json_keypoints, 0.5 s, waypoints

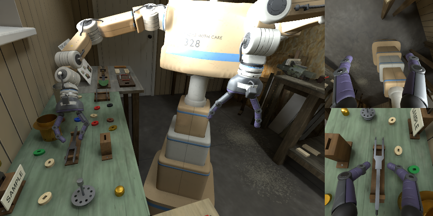R 490 -429 50, 54 34 -77, 53 -85 0, 40, tips 0 -29 146, 0 28 146. L 392 117 190, 0 0 -100, 0 -100 0, 126, tips 0 75 146, 0 -74 147. Base. Camera 875 -28 454, -86 -16 -48, -23 97 8
{"right": {"points": [425.3, -470.2, 142.5, 474.5, -403.8, 50.5, 506.3, -454.6, 50.3], "thumb": [0.0, -28.7, 146.3], "index": [0.0, 27.8, 146.5]}, "left": {"points": [391.9, 117.0, 309.7, 391.7, 44.2, 189.6, 391.7, 190.3, 189.8], "thumb": [0.0, 74.6, 146.0], "index": [0.0, -74.1, 146.5]}, "base": [0.0, 0.0, 0.000]}

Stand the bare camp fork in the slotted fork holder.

{"right": {"points": [425.8, -468.9, 124.3, 479.4, -409.5, 32.2, 502.3, -446.2, 32.1], "thumb": [0.0, -18.3, 146.3], "index": [0.0, 19.7, 146.5]}, "left": {"points": [391.9, 117.0, 309.7, 391.8, 44.0, 189.6, 391.8, 190.1, 189.7]}, "base": [-0.1, 0.0, 0.001]}
